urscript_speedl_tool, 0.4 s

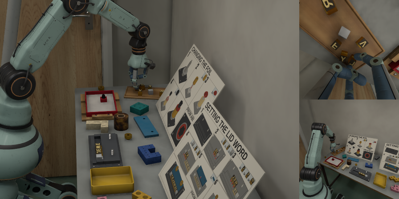R -38 871 2030, 0 100 1, -98 0 -21, 34, tips 0 29 102, 20 11 147, -20 12 146. Base. Camera 901, 1 42 91, 100 -1 0

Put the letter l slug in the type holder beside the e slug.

speedl(in_tool([0.000, 0.000, 0.000, 0.00, 0.00, 0.00]), a=5)
rq_move(233)
set_thumb([0.000, 0.000, 0.000])
set_index([-0.019, -0.011, -0.001])
set_middle([0.018, -0.011, 0.001])
set_base([0.000, 0.000, 0.000])
